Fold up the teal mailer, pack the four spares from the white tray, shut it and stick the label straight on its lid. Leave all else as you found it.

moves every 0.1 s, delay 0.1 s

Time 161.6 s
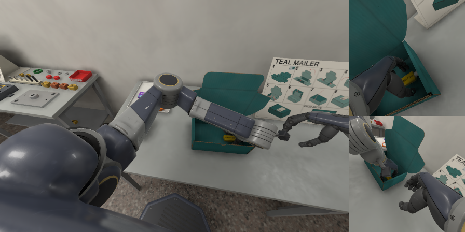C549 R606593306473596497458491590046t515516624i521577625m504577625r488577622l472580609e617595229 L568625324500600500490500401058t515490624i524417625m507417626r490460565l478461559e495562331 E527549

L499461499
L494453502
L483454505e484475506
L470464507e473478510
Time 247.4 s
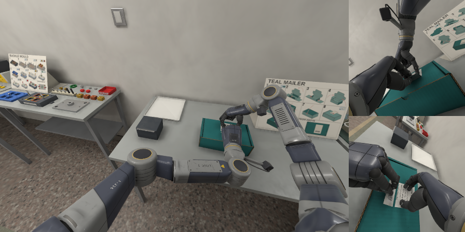C538 R573611367497600493414501551035t515521624i523572625m506571623r490540566l478539560e603591290 L570609353522567571486574435000t515461624i523450626m507449625r490457556l478458551e476592302 E498538

hold
Rm500503503 L500500500
hold
hold
Ri501500501m500504504
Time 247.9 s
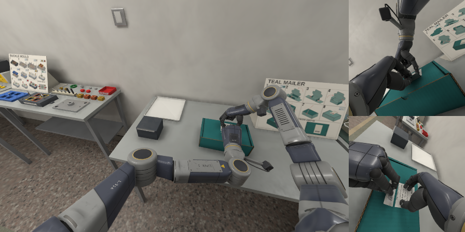C538 R573611367497600493414501551035t515521624i523572625m506571624r490540566l478539560e603591290 L570609353522567571486574435000t515461624i523450626m507449625r490457556l478458551e476592302 E498538

Lt500495498i500502499m500502499
Rm500505504 Lt500499500i500501500m500501500
R502510498i500501500m500506504 Lt500501500i500499500m500499500
Lt500503500i500497500m500497500
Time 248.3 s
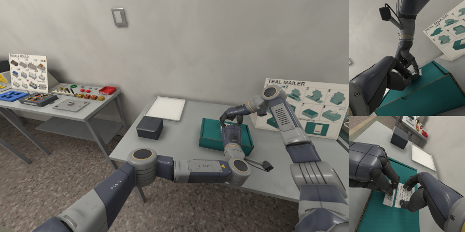C538 R573611367496600494414500551035t515521624i524572626m507570624r490540566l478539560e603591290 L570609353522567571486574435000t515462624i524449626m507449625r490457556l478458551e476592302 E498538

Rm499507504 Lt500504500i500495500m500496500
Lt500506500i500491500m500492500r500501501l500501501
Rm499508505 Lt500507500i500491500m500493500r500501502l500501504
Rm500508505 Lt501507500i500494500m500495500r500502506l500501503
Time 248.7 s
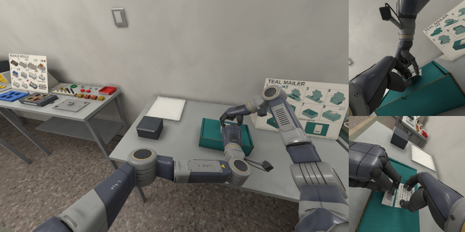C538 R573611367496600494414500551035t515521624i524572626m506570624r490540566l478539560e604591290 L570609353522567571486574435007t515466624i524445625m507444625r490457556l478459551e476592302 E498538

Rm500509505 Lr500501504l501501505
Lr500503504l501501504
Rm500510505 L499499498r500502503l501501504
L498498495r500501503l500500502
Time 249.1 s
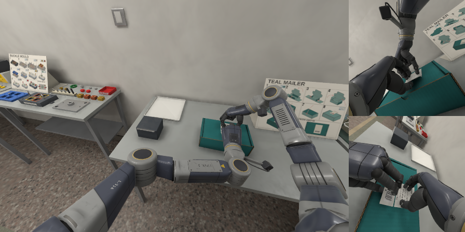C538 R573611367496600494414500551035t515521624i524572626m506570625r490540566l478539560e604591290 L570609353522567571486574435018t515472624i524439626m507439625r490461562l479461557e476592302 E498538

L497497490l500500502
Rm500511505 L496495483t499500500l500500501
Rm499512505 L495495476t499499500r500499501
Rm499514505 L495495471r500499501
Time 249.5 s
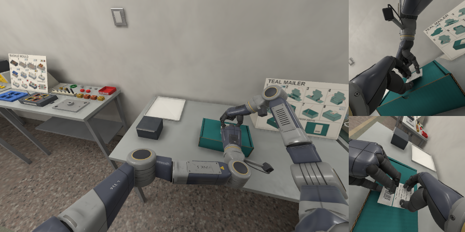C538 R573611366496600493414500551035t515521624i524572626m507568624r490540566l478539560e604591290 L568609349522567571486574435018t515472625i524439626m507439625r490461565l479461560e474594301 E498538

R502511501498501498500m498515505 L490493471t500499499r500499501
R501511500m499515505 L477491484t500497500e482501506
Rm499515505 L466489497497500501500t500497500e469498511
Rm499516505 L460486511491501504500t500497500e462496512
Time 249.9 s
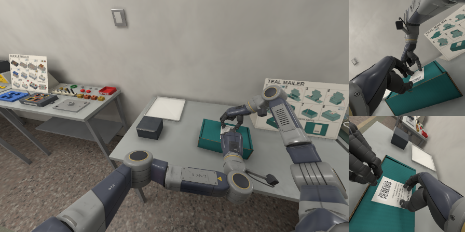C538 R573611367496600494414500551035t515521624i524572626m506570625r490540566l478539560e603591291 L563606340522567571486575435017t515471624i524439626m507439625r490460566l479461560e470595303 E498538

L458485519486502506500e459493512
R501511501m499517505 L457484521485503507500e459489510
R501508501 L458484521485504507500e460487508
R501500501m499518505 L461483522485506507500
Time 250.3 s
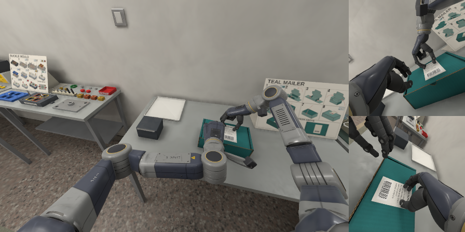C538 R573611367496600494414500551036t515521624i524572626m506570625r490540566l478539560e604591291 L543599347518581555477558422014t515468624i524439626m507439625r490460566l479461560e449591309 E498538

R501494502500501498500 L464482523487508506500
R501492506504500497500 L468479522489511505500
R501491507507500497500m500507501 L471477521490513505500
Rm501492498 L474477520491514505500
